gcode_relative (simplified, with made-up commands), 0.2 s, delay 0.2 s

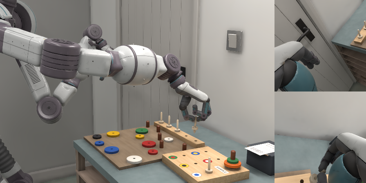R 894 -269 117, 1 -2 -100, 98 -17 1, 0, tips 24 45 132, 28 69 135, 9 54 81. L 561 217 207, 0 0 -100, -100 0 0, 119, tips 21 13 152, 30 -130 154, 6 -130 154. Base. Camera 634 -1710 571, 2 97 -22, 100 -2 0

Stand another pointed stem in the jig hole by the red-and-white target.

T1 G91 G1 X15.3 Y-45.3 Z0.5 A0.1 B-0.7 C0.1 S0.0
